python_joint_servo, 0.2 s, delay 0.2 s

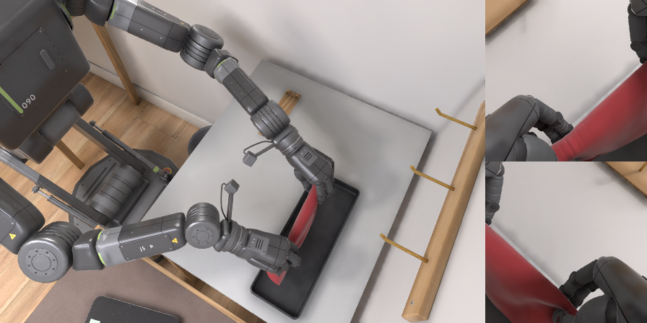R joints 61 11 -56 63 13 -44 43, 722 -36 93, 40 8 -91, 89 19 41, 0, tips 18 41 122, 24 58 125, 5 55 124, -11 43 56, -22 42 51. L joints 58 22 -49 66 29 -38 24, 726 139 93, 40 -11 -91, -88 23 -41, 11, tips 16 -30 125, 25 -59 127, 7 -53 125, -9 -41 62, -21 -40 56. Torso joints 261. Base. Camera 741 -219 908, -24 38 -89, 88 48 -3
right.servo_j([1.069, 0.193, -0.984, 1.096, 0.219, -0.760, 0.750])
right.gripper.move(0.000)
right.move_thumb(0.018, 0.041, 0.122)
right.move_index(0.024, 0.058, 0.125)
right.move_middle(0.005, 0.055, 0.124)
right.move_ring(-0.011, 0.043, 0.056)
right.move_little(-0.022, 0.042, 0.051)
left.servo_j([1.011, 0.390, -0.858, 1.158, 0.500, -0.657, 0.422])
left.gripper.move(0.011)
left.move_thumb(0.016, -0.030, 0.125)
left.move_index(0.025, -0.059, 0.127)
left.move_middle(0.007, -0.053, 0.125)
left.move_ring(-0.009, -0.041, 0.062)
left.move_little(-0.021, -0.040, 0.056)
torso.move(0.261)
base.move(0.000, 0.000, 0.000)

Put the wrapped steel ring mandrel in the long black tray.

right.servo_j([1.098, 0.070, -0.957, 0.742, 0.062, -0.439, 0.820])
right.move_thumb(0.019, 0.064, 0.111)
right.move_index(0.021, 0.044, 0.119)
right.move_middle(0.005, 0.045, 0.118)
right.move_little(-0.021, 0.041, 0.051)
left.servo_j([1.065, 0.266, -0.879, 0.812, 0.537, -0.350, 0.322])
left.gripper.move(0.000)
left.move_thumb(0.015, -0.037, 0.124)
left.move_index(0.023, -0.052, 0.125)
left.move_ring(-0.010, -0.041, 0.061)
torso.move(0.260)
